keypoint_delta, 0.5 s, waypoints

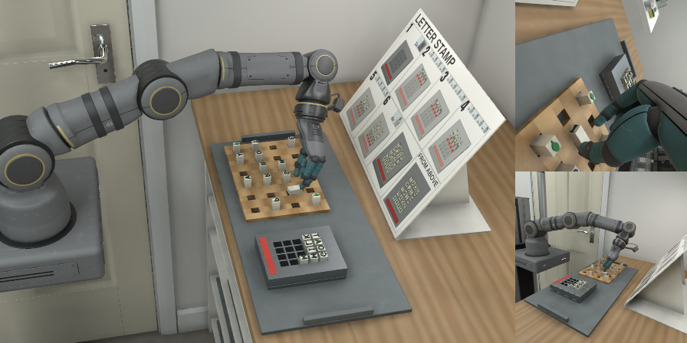R 110 860 1055, -34 94 -9, 25 0 -97, 14, tips 12 21 105, 12 58 106, 5 37 62. Base. Camera 913, 2 63 78, 100 -3 0

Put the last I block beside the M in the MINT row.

R501522500501500497498500505t500500500i501500499m500500500 B500500500
